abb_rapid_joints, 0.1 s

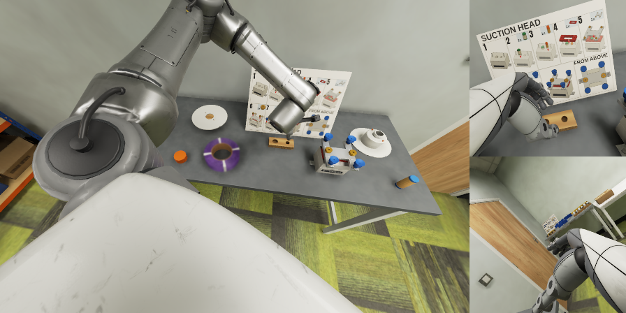R joints 164 91 113 140 -61 -89 -116, 378 -479 326, 94 30 -17, 31 -95 6, 104, tips 9 -10 133, 25 112 135, 7 113 135, -11 113 131. L joints 93 50 -104 115 -134 72 -35, 601 143 124, 23 -26 -94, -77 -64 -1, 39, tips 14 -23 134, 26 -78 135, 7 -78 136, -11 -43 71. Torso joints 785. Base. Head 38 57. Camera 110 42 620, 43 34 -84, 62 -79 0
T_ROB_R: MoveAbsJ [164.3,90.9,113.0,139.8,-60.9,-88.7,-115.8], vmax, fine, tool0;
T_ROB_R: g_MoveTo 103.7;
T_ROB_R: Set_thumb [8.8,-10.0,133.1];
T_ROB_R: Set_index [24.9,112.2,134.9];
T_ROB_R: Set_middle [6.5,112.7,135.3];
T_ROB_R: Set_ring [-11.4,113.1,131.3];
T_ROB_L: MoveAbsJ [93.2,50.5,-103.7,114.6,-133.8,72.4,-34.8], vmax, fine, tool0;
T_ROB_L: g_MoveTo 38.6;
T_ROB_L: Set_thumb [14.0,-23.1,134.3];
T_ROB_L: Set_index [26.1,-77.7,135.5];
T_ROB_L: Set_middle [6.5,-78.1,135.5];
T_ROB_L: Set_ring [-10.7,-43.3,71.4];
Set_torso [784.6];
Set_base [0.0,0.0,0.0];
Set_head [38.1,56.5];

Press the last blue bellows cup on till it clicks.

Stop;
